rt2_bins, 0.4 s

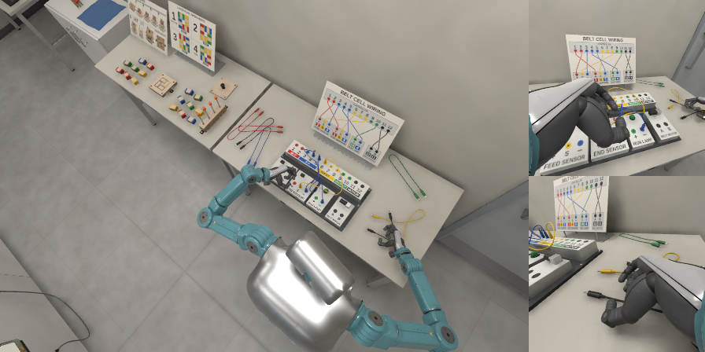R 478 -128 848, -10 73 -68, 99 14 0, 25, tips 16 19 107, 16 76 108, 6 43 74. L 378 321 1061, 6 -70 -71, -100 -9 0, 9, tips 18 -30 106, 18 -64 108, 6 -44 74. Base. Camera -9 -46 2387, 23 34 -91, 63 -77 -13

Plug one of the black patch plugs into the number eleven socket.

0 127 129 127 129 128 128 215 128 129 127 129 122 126 128 128 126 128 128 128 128 128 128 230 128 128 128 128 128 128 128 128 128 128 128 128
